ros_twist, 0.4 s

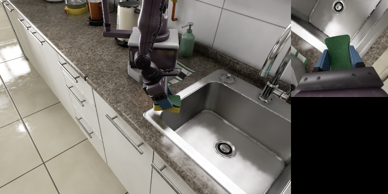R 282 67 967, 0 50 -87, 100 -1 0, 52. Camera 818 27 1449, -75 -5 -66, -9 100 2

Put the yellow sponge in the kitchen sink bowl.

twist: {linear: {x: 0.081, y: 0.192, z: 0.002}, angular: {x: 0.00, y: 0.00, z: -0.50}}
gripper: {position: 0.050}
